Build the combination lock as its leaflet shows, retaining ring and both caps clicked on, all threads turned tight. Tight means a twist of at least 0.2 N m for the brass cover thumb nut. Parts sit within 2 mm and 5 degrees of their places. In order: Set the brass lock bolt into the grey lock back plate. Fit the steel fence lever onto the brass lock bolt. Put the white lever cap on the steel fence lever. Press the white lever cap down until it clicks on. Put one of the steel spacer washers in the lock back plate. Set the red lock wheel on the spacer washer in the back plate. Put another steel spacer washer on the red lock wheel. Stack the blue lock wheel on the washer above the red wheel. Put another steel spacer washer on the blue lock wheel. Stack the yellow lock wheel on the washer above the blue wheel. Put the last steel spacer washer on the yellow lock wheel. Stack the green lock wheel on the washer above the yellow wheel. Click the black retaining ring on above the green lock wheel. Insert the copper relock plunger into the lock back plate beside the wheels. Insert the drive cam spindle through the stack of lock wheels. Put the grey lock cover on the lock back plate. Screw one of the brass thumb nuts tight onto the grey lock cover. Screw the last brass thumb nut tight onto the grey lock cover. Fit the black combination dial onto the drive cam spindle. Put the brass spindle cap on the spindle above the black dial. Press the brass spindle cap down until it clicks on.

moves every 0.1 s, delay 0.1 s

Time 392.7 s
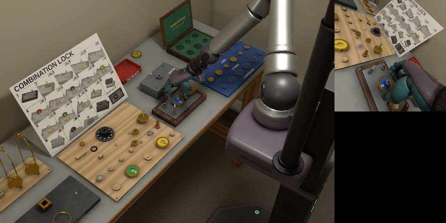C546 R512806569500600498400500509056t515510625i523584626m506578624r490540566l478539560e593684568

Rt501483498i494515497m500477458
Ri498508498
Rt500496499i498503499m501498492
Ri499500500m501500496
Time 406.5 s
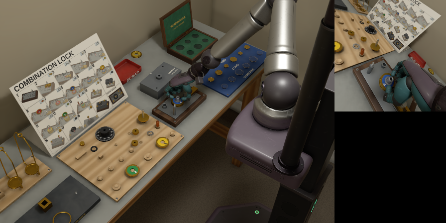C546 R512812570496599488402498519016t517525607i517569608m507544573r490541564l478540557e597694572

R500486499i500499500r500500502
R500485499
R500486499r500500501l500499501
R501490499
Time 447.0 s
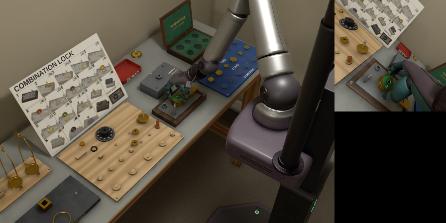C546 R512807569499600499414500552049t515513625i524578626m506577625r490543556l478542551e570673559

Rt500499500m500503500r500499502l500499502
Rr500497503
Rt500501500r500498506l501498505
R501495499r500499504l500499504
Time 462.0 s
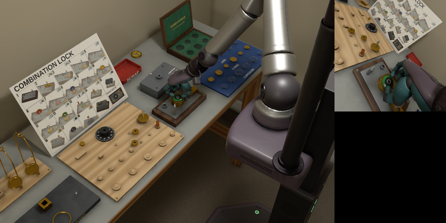C546 R512807569503600498402503519018t517523608i517568608m506545564r490543557l478542551e586681566

Rm500500506r500499505l500499503
R500498499m500500505r500500504l501498503
R499495498r500501503l501498503
R496490492r500500502l501499503
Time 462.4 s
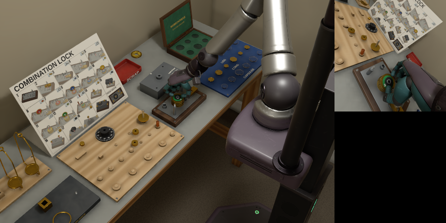C546 R512807569503600498402503519017t517524607i517569608m506543572r490540563l478540556e586681566

R491485485r500500502
R484482474501500501500
R477482463r500500501l500501501
R471488455501500502500
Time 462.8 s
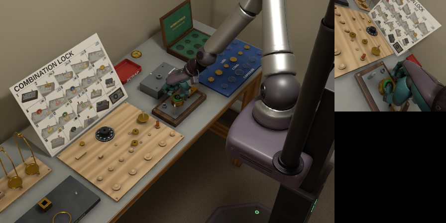C546 R509803565503600498402503519017t517525607i517569608m506543574r490540565l479539559e582676563

R468497451e453492485
R470506453501500502500
R475513460
R482514470
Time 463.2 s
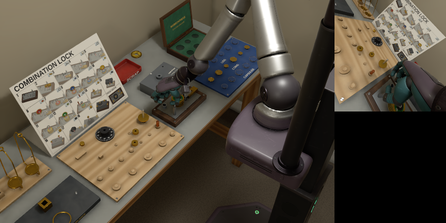C546 R499801550501600499402501519017t517525607i517569608m506543574r490540566l479539559e568672558

R489512481
R495507490
R499504496
R500501499
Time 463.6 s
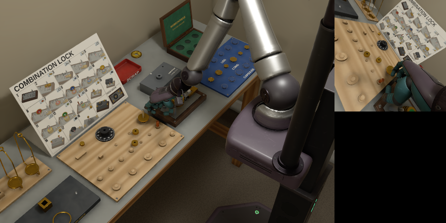C546 R494806542500600500402500519017t517525607i517569608m506543574r490540566l479539559e558675557

hold
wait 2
R500502499t500502499i500498499
R499505498t500506498i500494497m500500498r500500498l500500499
R498510497t500502499i500498499m500501500r499500500l500499500
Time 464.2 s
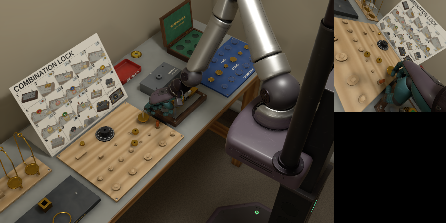C546 R494806542500600500402500519016t517525607i517569608m506543574r490540566l479539559e558676557

R497515496t501505499i501495499m500500498r500500498l500500498
R497518496t500499501i500499501m500500501r500500501l500500501
R497519496t500503499i500496499m500500499r500500499l500500499
R498516497t500498501i500503501m500500502r500500502l500500501
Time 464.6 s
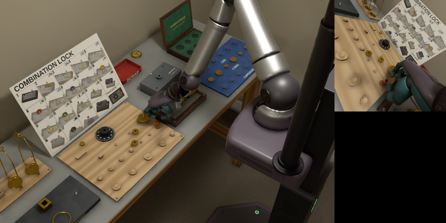C546 R493811541500600500402500519009t518530605i518564607m506543572r490540564l478539558e555680559

R499513498t500498501i499503501r500500501
R501509499
R501506499
hold
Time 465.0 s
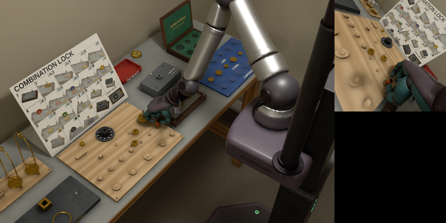C546 R492816540500600500402500519012t517528606i517566608m506543574r490540566l478539559e552685561

hold
hold
hold
Rt500505500i500495500
hold
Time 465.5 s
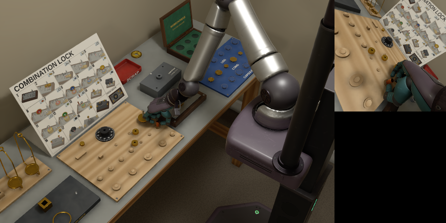C546 R492816540500600500402500519012t517528606i517566608m506543574r490540566l478539559e552686561

Ri500495500
Ri500495500
Rt500501500i501495500
Rt500502500i501495500
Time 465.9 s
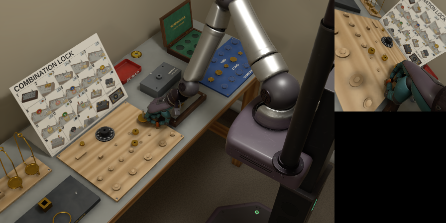C546 R492816540500600500402500519004t517533607i518560608m506543574r490540566l478539559e552686561

Rt500503500i501495500
Rt500500499i500499499
Rt500502498i500497497m500500498r500500499l501500499
R501500500t501505497i501495496m500500497r500500497l501500497
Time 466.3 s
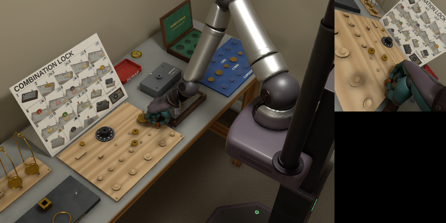C546 R492816540500600500402500519002t517533607i519557608m506543574r490540566l478539559e552686561

Rm500500497
Rt501506497i501493497m500500497r500500497l501500497
Rm500500497r500500497
Rm500500497l500500498
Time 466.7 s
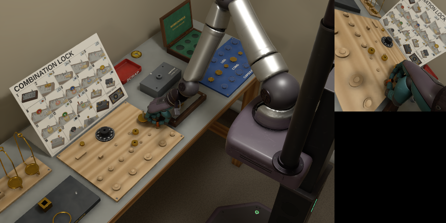C546 R492817540500600500402500519001t518534606i518557608m506543570r490540562l479539556e552686561

Rm500500497r500500497l500500498
hold
Rm500500497r500501497l500501498
R501496500
R501493500t500505498m500500497l500501498
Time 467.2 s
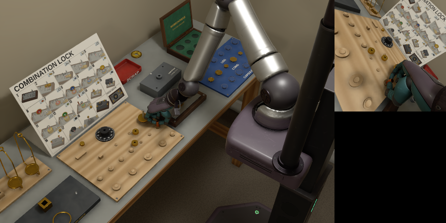C546 R492817540500600500402500519001t518534606i518557608m506544566r490540559l479540553e552686561

R502486501m500501498r500501499l500501499
R503480502500501500500
R504473509501503500500
R506469516501506500500t501505498r499501499l500501499
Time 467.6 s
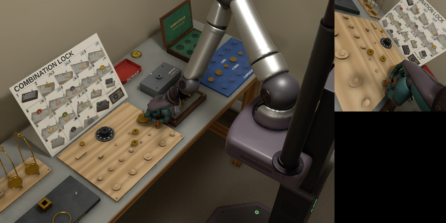C546 R492813541500600500402500519001t517534606i518557608m506544563r490541557l478541551e553683559

R508470528501509501500
R512475536501512501500e522478492
R514486542502514501500e519488498
R514496542502514500500e513498503
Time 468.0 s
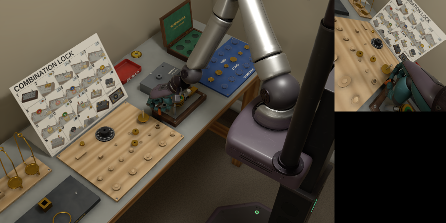C546 R494803548499600501404499528001t518534606i518557608m506544563r490542556l478542551e559673555

R511506535502512500500e507506508
R508511527502509500500e503511510
R505511516e500511509
R504509508501503501500e499509506
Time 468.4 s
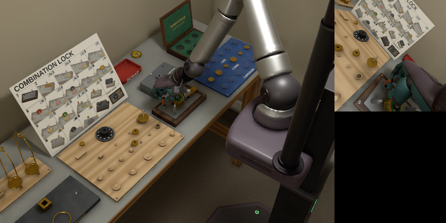C546 R498804561499600503409498542001t518534606i518557608m506544563r490542556l478542551e563674557

Re499505503
hold
hold
hold
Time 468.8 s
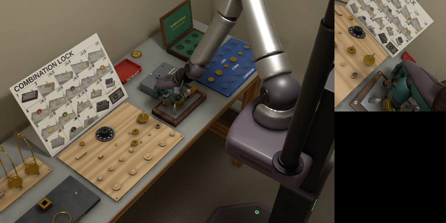C546 R498806563499600504410497544001t518534606i518557608m506544563r490542556l478542551e563676559

hold
R500500500501500501500
R500500500502500502500
R501501500502500502500
R501503499
R501506499501500501500
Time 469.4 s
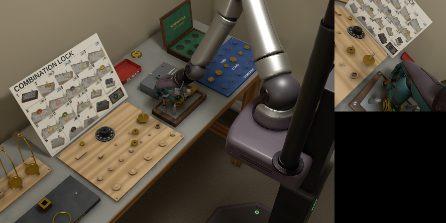C546 R498807563497600505410495544001t518534606i518557608m506544563r490542556l478542551e563677560

R501509499
R501511500
R501510500
R501507500
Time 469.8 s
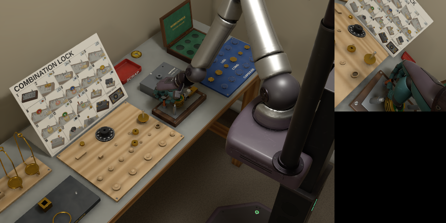C546 R498809563497600506410494544001t518534606i518557608m506544563r490542556l478542551e563680562

hold
hold
hold
hold
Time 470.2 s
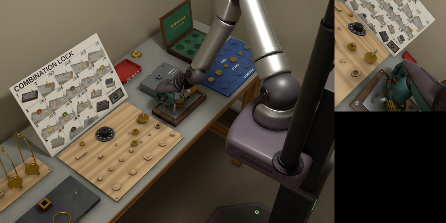C546 R498811563496600506410494544001t518534606i518557608m506544563r490542556l478542551e562682563

Rt500502499i501496498
Rt499500500i500499500
Rt500498500i500502500
Rt500495501i499504499
Ri500503499
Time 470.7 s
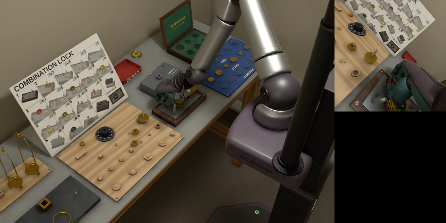C546 R498811563496600506410494544003t517533606i518558609m506544563r490542556l478542551e562682563

Rt500499500i499504500m500500501r500500501l500500501
R500497499t500502499m500499505r500500503l500498504
R500493499i500501500m500500506r500499504l500499503
R501486499m500500506r500498506l501498505
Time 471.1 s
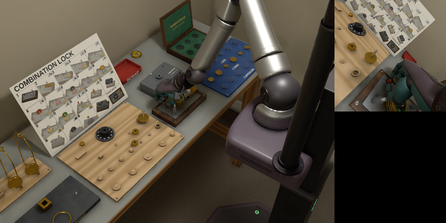C546 R498811563496600506410494544008t517531606i518562608m506544565r490542557l478541552e562682563

R501478499m500500506r500500504l500500503
R501475500m500500502r500500504l500500502
R501477500m500500502l501500502
R501484499m500500502r500500502l501500502
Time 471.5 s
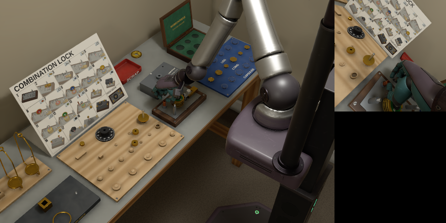C546 R498805563496600506410494544006t517532606i518562608m506544572r490541563l478540557e564676559

Rr500500502
Rl500499501
Rr500499501
hold
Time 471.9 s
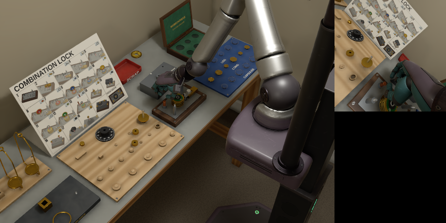C546 R498802563496600506410494544006t517532606i518562608m507544574r490540566l478539559e564672557

hold
Rt500499502i500501502m500500501
Rt501493509i499510511m499501510
Rt501480517i501525517m498514535
Rt501466515i503534512m499537546
Rt499468508i506529504m501557536
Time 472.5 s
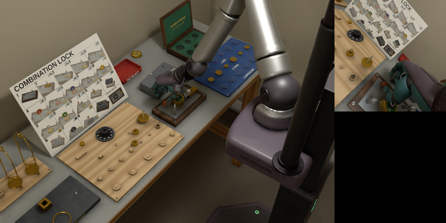C546 R498802563496600506410494544034t518517620i518582624m505550601r490540566l478539559e564672557

Rt498478500i505516499m502547514
Rt497489498i503506499m501526501
hold
Rm500503500
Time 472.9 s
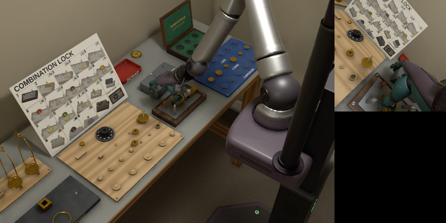C546 R498802563496600506410494544096t516488623i523605624m506605625r490540566l478539559e564672557

hold
R501498500t500512501i500492501m500491500
R501495500i500489501m500488500
R499490499t500514501i500487500m500488500
R495485496t500513500i500489500m500488500e500488490
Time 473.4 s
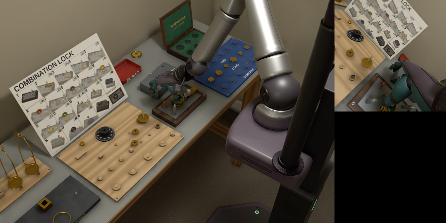C546 R498801563496600506410494544085t515497624i523597626m506598625r490540566l478539559e565672556

R489482491499501500500t500512500i500489500m500488500
R481484484498503499500t500503500i500499500m500499500l501500500
R473491478497504499500t500501500i500499500m500499500
R466503473497505498500t500501500i500499500m500498500
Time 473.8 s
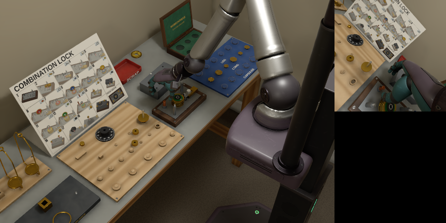C546 R495796561497600505411495545060t515510624i523585626m506586625r490540566l478539559e563667552

R465515473496505498500t500507500i500495500m500495500r500500498l500500499
R469523475497504498500t500501500i500499500m500499500r500500499
R477524481498503499500t500502500i500499500m500499500l500500501
R486519488499502499500t500499500i500499500m500498500r500500501
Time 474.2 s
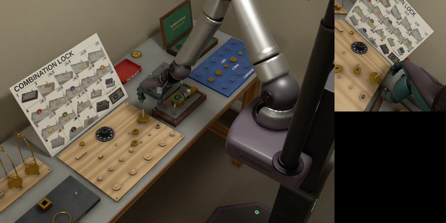C546 R484799552499600501413499550055t515513624i523583626m506583625r490540565l479539558e548669545

R493513493t500499500m500498500
hold
hold
hold
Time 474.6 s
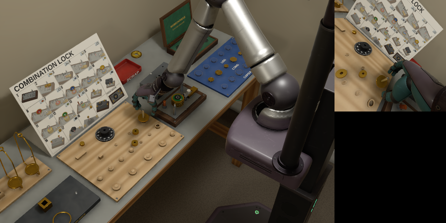C546 R480805549500600500414500551055t515512624i523582626m506582625r490540566l479539560e541673544

R499503500
R498506499
R496512498
R495516497e492518510
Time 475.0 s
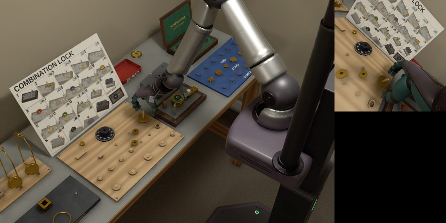C546 R480806549500600500414500551055t515512624i523582626m506582625r490540566l479539560e541674544

R496517498e493519511
R498516498e494518510
R499512500e495513507
R500508499e497509504
